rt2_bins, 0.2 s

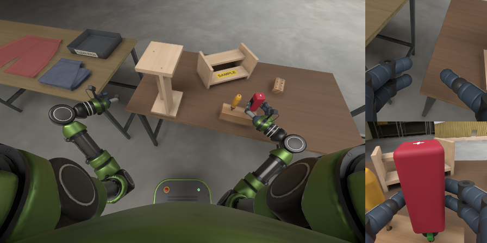R 503 -364 166, 99 0 -13, 0 -100 0, 39, tips 0 -29 146, 12 27 147, -12 27 147. L 549 368 172, 85 -1 -52, 0 -100 1, 33, tips 0 26 145, 12 -25 147, -12 -24 146. Base. Head 0 60. Camera 99 0 700, 50 0 -87, 0 -100 0

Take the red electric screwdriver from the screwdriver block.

0 128 128 128 128 128 128 213 128 148 118 128 112 121 128 112 122 128 128 128 128 128 128 186 128 128 128 128 128 128 128 128 128 128 128 128 128 128
